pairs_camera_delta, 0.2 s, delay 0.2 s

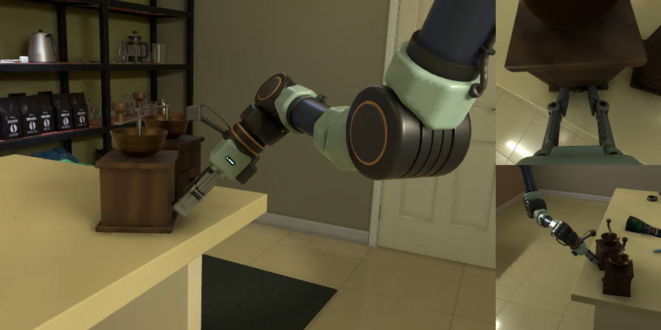R -105 63 829, -70 70 13, -3 -21 98, 34. Base. Camera 276, 3 -98 -21

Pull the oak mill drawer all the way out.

position x=-1 y=+0 z=+0 rotation rx=+0.1 ry=-0.4 rz=-0.1 grip=-34 | base forward=+0 left=+0 turn_left=+0.0
